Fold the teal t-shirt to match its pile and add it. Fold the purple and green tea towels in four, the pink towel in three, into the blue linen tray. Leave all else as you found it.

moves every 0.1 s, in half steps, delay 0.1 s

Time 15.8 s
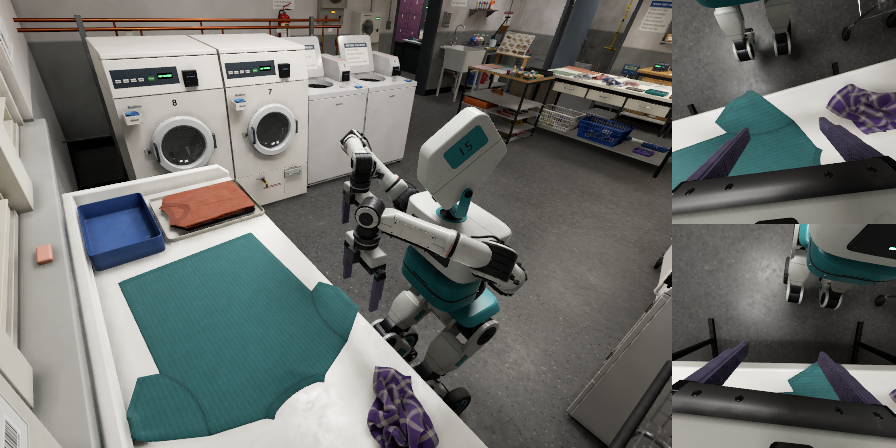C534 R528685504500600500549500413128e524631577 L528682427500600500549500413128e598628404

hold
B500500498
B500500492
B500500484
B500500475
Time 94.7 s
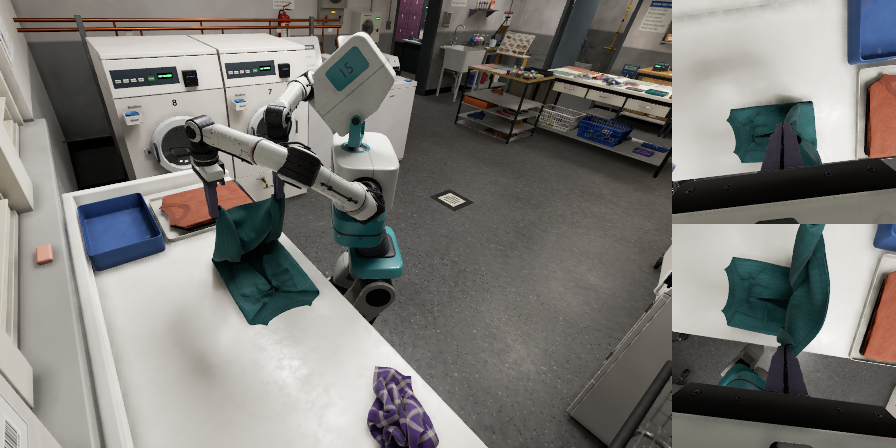C534 R462654505500600500440500580003e478581579 L418654472499600501439499579002e485593438

hold
hold
R498500500500500498500
hold
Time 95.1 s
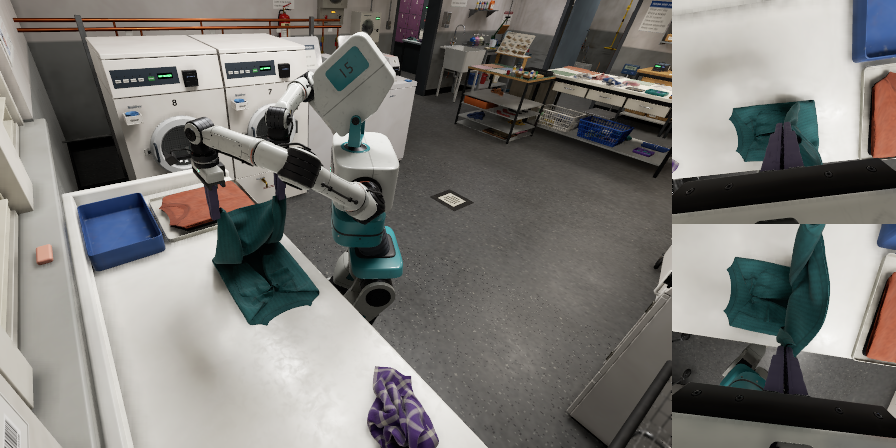C534 R463654505500600499440501580003e478582578 L418654471500600500439500579002e485593437

R500500500
hold
hold
hold
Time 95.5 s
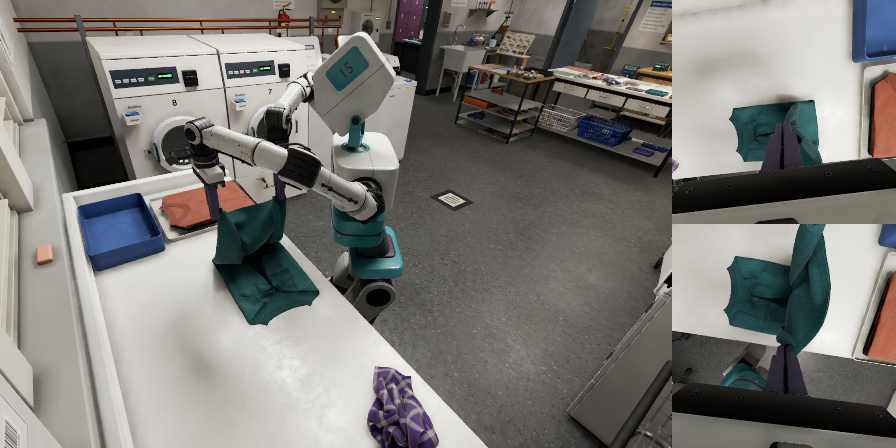C534 R463654505501600500440501580003e478582578 L418654471500600500439500579002e485593437

hold
B500500502
R500500502 L498498502 B500500504
R497500504 L497500504500502500500 B500500506
R497500506500502500500 L497500508 B500500508
R497500506 L494500511500502500500 B500500509
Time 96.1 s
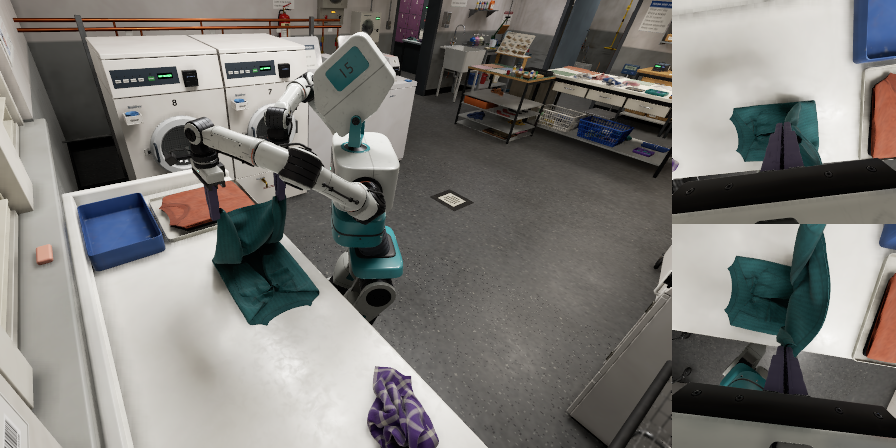C534 R463654504501600500439501579003e478582578 L418654470500600500439500579002e486593437

R497500508500502500500 L492500513500504500500 B500500511
R497500510500504500500 L492500515 B500500513
R494498511500504500500 L490500517500504500500 B500500515
R494498513500504500500 L489500521500506500500 B500500516
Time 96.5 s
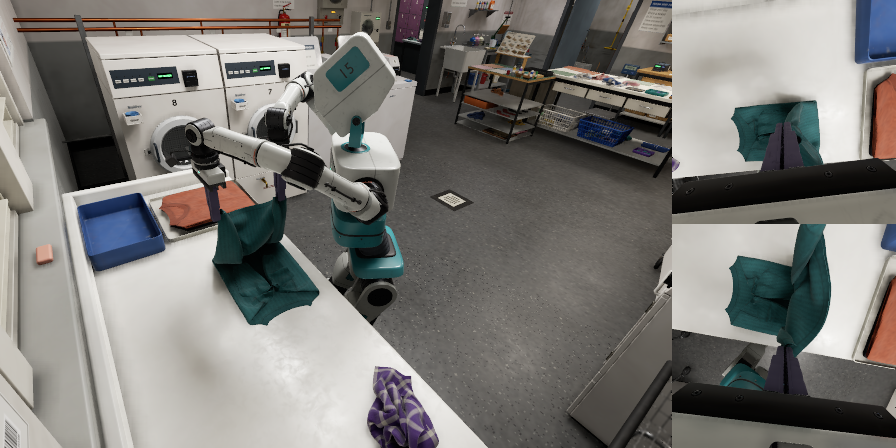C534 R463654503501600500438501579003e476582577 L419654469500600500438500578002e487593438

R494500515500506500500 L487500524500506500500 B500500517
R494500517500506500500 L484500528500506502500 B500500518
R491500519500506500500 L484500530500506500500 B500500520
R491500521500508500500 L484500530500506500500 B500500521
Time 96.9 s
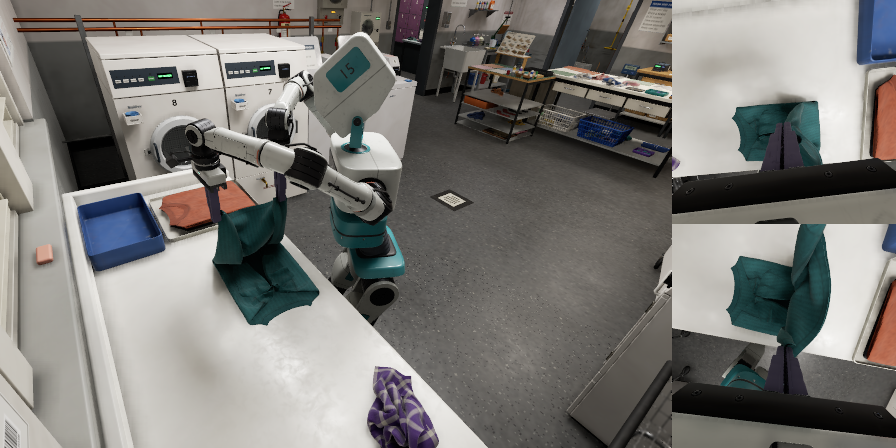C534 R463654502500600500437501578003e474581577 L420654468500600500437500578002e489594439

R491500521500508500500 L481500532500508500500 B500500522
R491500521500508500500 L481500534500508500500 B500500523
R489500523500508500500 L481500538500508500500 B500500523
R488500525500508500500 L479500537500510502500 B500500523
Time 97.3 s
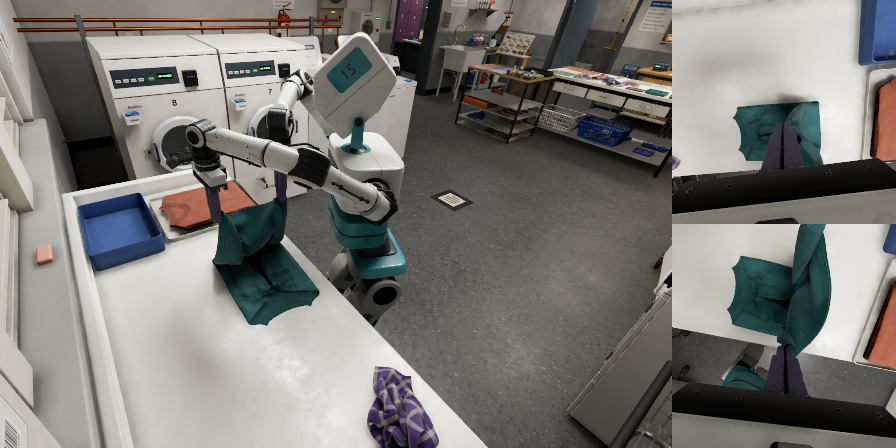C534 R464654502500600500437500577003e471580577 L421654467500600500436500577002e491594441

R488500525500510500500e503492521 L478500539500510500500 B500500524
R488500525500510500500 L476500539500508500500 B500500524
R490500525500508500500 L476500539500508500500 B500500524
R488500527500510500500 L476500539500510500500 B500500524
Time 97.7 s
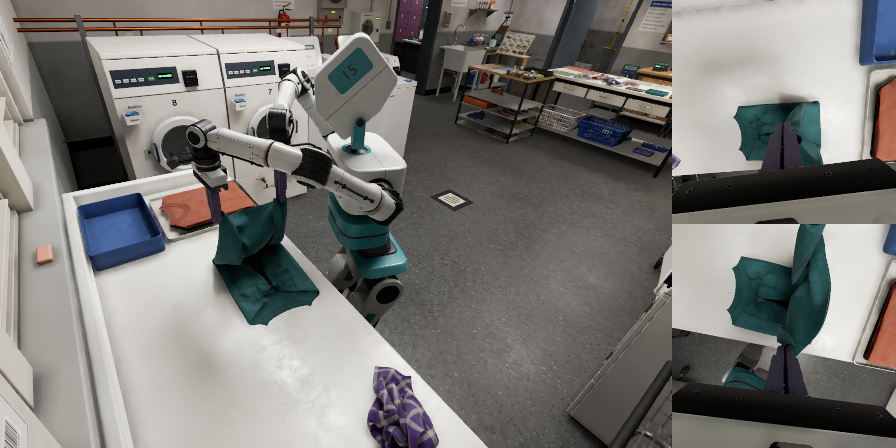C534 R464654501500600499436500577003e468579576 L421654466500600500436500577002e492596444

R488500527500510500500 L478500541500510502500 B500500524
R488498527500508498500 L478500539500510502500 B500500523
R488498525502508498500 L476500539500508500500 B500500522
R488500525502510500500 L476500539500508500500 B500500521
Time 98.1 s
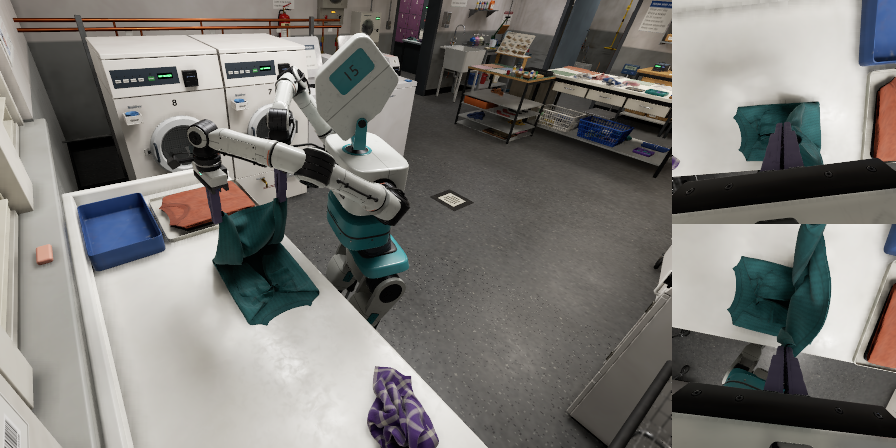C534 R464654501500600499436501577003e464578577 L421654466500600500436500577002e493597448

R490500525500510500500 L479500537500510500500 B500500521
R491500523500508500500 L481500536500510500500 B500500520
R491500521500508500500 L481500534500508500500 B500500518
R491500521500508500500 L481500532500508500500 B500500517
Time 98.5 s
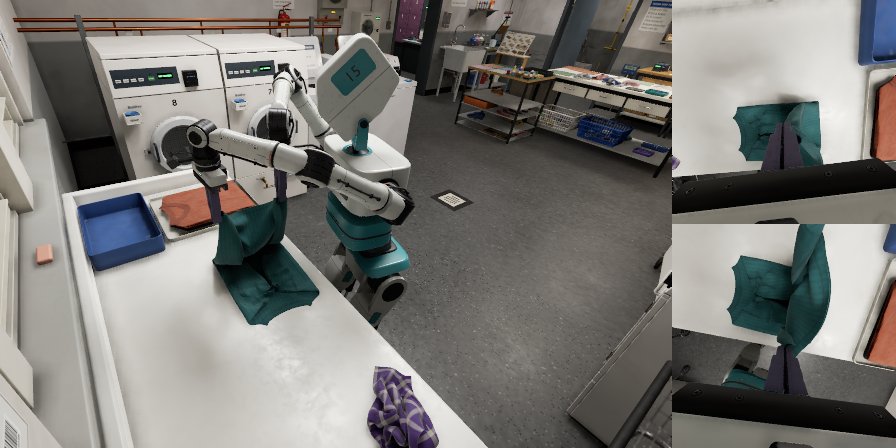C534 R464654502500600500437500577003e461577576 L421654467500600500437500578002e493600453

R491500521500508500500 L481500532500506500500 B500500516
R491500519500506500500 L484500530500506500500 B500500514
R492500517500506500500 L484500526500506500500 B500500512
R492498515500506500500 L485500524498506500500 B500500510
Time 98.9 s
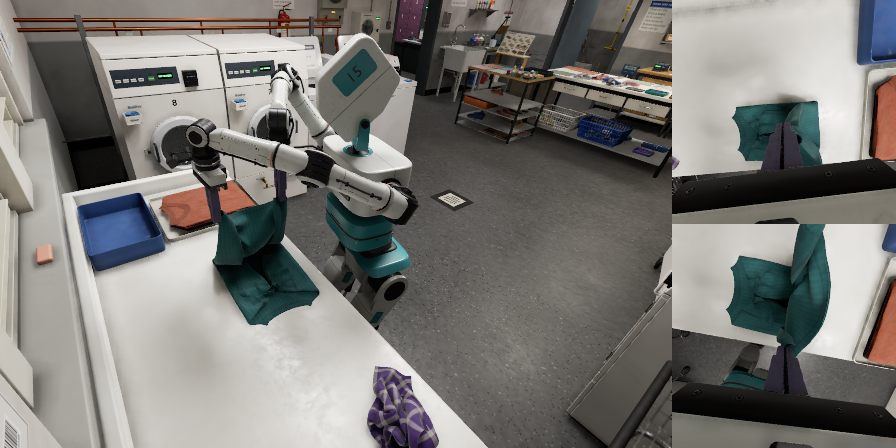C534 R464654502500600500437500578003e459577577 L420654468500600500437500578002e493603458

R494500513500504500500 L489500523498506500500 B500500509
R496500512500504500500 L491500519 B500500507
R497500510e507496511 L492500513500502500500 B500500505
R497500508500502500500e505496509 L492500511500502500500 B500500503
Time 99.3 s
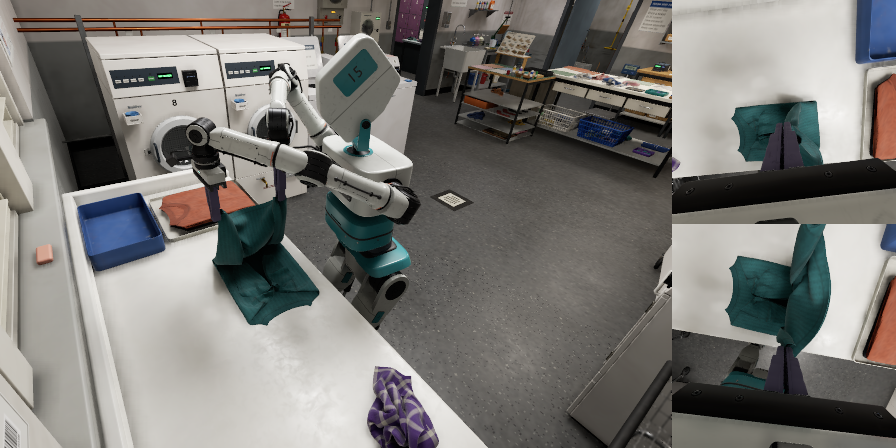C534 R463654503500600500438500579003e457577578 L419654469500600500438500579002e492605463

R497500508500502500500 L495500509500504500500
R497500506500502500500 L495500507
L497500506
R500500502 L497500504
